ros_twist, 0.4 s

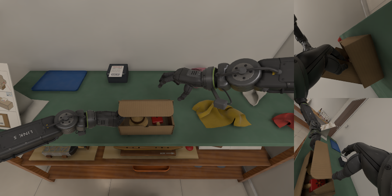R 464 -81 240, 24 39 -89, 40 80 45, 68, tips 13 -1 105, 20 79 105, 5 79 106, -8 34 55, -18 33 50. L 481 105 96, 82 -45 -35, 48 88 1, 0, tips 13 -32 103, 17 -43 105, 3 -41 105, -11 -40 101, -23 -41 91. Base. Head 0 46. Camera 133 0 547, 70 0 -72, 0 -100 0

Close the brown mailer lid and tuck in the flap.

right_twist: {linear: {x: 0.016, y: 0.110, z: -0.011}, angular: {x: -0.26, y: 0.26, z: -0.33}}
right_gripper: {position: 0.068}
right_thumb: {thumb_x: 0.000, thumb_y: 0.000, thumb_z: 0.000}
right_index: {index_x: 0.000, index_y: 0.000, index_z: 0.000}
right_middle: {middle_x: 0.000, middle_y: 0.000, middle_z: 0.000}
right_ring: {ring_x: 0.000, ring_y: 0.000, ring_z: 0.000}
right_little: {little_x: 0.000, little_y: 0.000, little_z: 0.000}
left_twist: {linear: {x: 0.000, y: 0.002, z: 0.000}, angular: {x: 0.00, y: 0.00, z: 0.00}}
left_gripper: {position: 0.000}
left_thumb: {thumb_x: 0.000, thumb_y: 0.000, thumb_z: 0.000}
left_index: {index_x: 0.000, index_y: 0.000, index_z: 0.000}
left_middle: {middle_x: 0.000, middle_y: 0.000, middle_z: 0.000}
left_ring: {ring_x: 0.000, ring_y: 0.000, ring_z: 0.000}
left_little: {little_x: 0.000, little_y: 0.000, little_z: 0.000}
cmd_vel: {linear: {x: 0.000, y: 0.000}, angular: {z: -0.002}}
head: {pan: 0.00, tilt: 0.00}
